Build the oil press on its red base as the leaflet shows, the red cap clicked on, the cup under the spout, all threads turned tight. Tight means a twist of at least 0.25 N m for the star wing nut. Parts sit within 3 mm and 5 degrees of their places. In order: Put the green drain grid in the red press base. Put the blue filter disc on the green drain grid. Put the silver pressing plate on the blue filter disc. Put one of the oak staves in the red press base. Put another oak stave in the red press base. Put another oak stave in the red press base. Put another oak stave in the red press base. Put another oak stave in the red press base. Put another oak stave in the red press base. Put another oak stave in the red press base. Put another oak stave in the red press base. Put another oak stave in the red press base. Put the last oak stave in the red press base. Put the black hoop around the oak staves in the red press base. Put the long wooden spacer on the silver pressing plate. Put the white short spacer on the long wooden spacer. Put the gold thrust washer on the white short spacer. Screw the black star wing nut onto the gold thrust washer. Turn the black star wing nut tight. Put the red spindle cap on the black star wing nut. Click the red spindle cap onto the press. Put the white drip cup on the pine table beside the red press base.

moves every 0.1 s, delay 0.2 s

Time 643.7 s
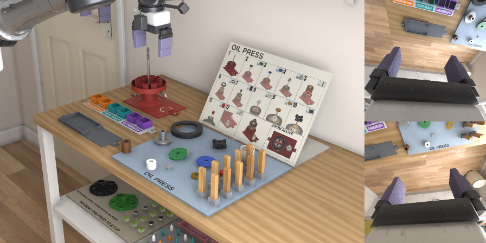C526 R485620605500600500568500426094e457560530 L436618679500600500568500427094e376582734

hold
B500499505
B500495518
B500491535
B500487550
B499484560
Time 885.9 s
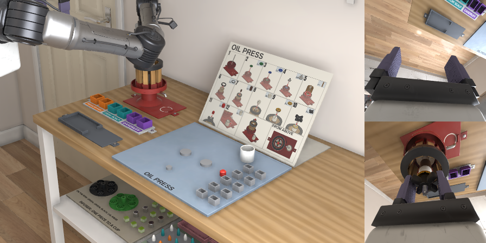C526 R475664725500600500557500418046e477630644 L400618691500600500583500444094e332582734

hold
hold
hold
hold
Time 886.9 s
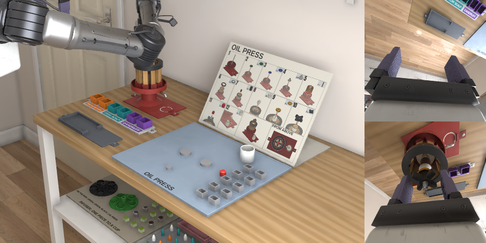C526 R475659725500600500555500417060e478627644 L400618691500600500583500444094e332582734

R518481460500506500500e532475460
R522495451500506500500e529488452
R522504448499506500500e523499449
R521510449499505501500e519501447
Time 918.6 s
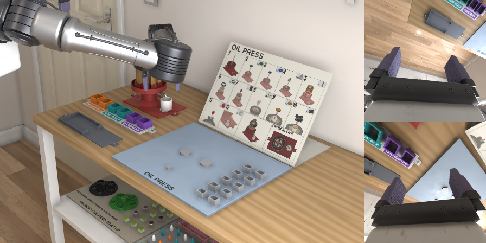C526 R489671666500600503600500504094e498618584 L400618690500600500583500444094e332582734

hold
hold
hold
hold
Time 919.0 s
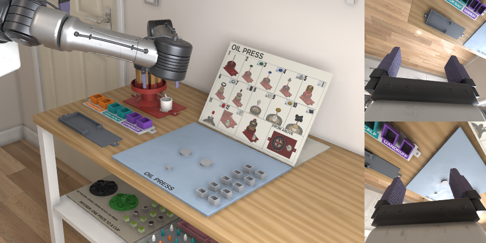C526 R488670664500600501600500504094e498617583 L400618690500600500583500444094e332582734

hold
hold
hold
hold
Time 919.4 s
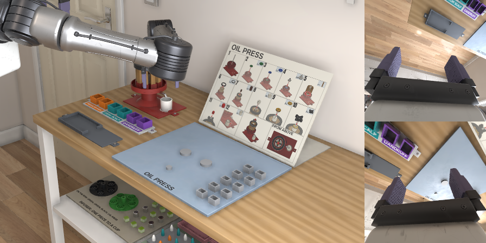C526 R488670664500600500600500504094e498617583 L400618690500600500583500444094e332582734

hold
hold
hold
hold
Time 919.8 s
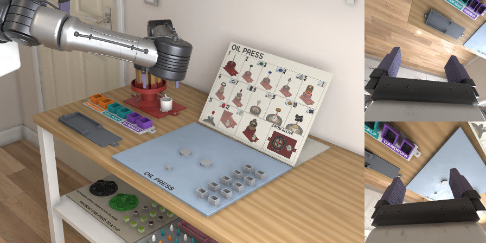C526 R488670664500600500600500504094e498617583 L400618690500600500583500444094e332582734

done
